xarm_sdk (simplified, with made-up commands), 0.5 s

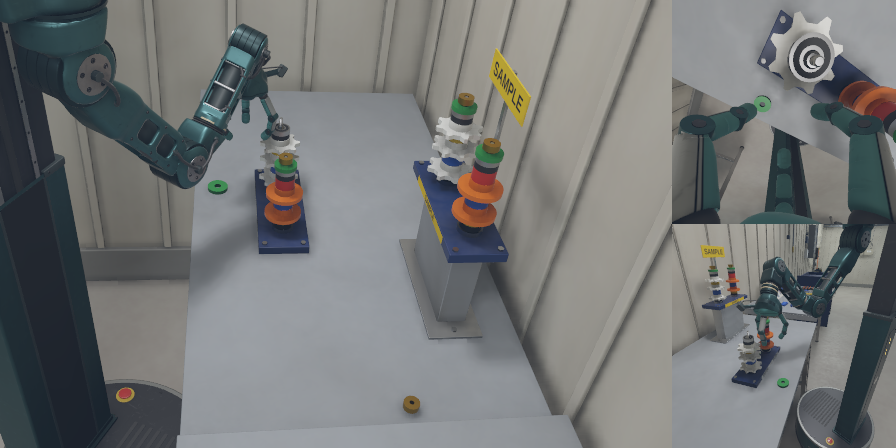R 135 468 188, 0 1 -100, 48 -88 0, 72, tips 0 -45 152, 38 22 153, -39 22 153. Base. Camera 728 -744 995, -22 75 -62, 93 35 9
arm.set_servo_cartesian([135.0, 468.4, 188.3, -179.8, -0.3, 28.4])
arm.set_gripper_position(416)
arm.move_thumb(0.0, -44.7, 152.3)
arm.move_index(38.3, 22.1, 152.5)
arm.move_middle(-38.6, 22.3, 152.6)
base.move(0.0, 0.0, 0.0)

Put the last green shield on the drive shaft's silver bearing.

arm.set_servo_cartesian([70.4, 462.9, 84.4, -179.9, 0.2, 32.1])
arm.set_gripper_position(419)
arm.move_thumb(0.0, -44.8, 152.3)
arm.move_index(38.6, 22.3, 152.5)
arm.move_middle(-38.9, 22.5, 152.6)
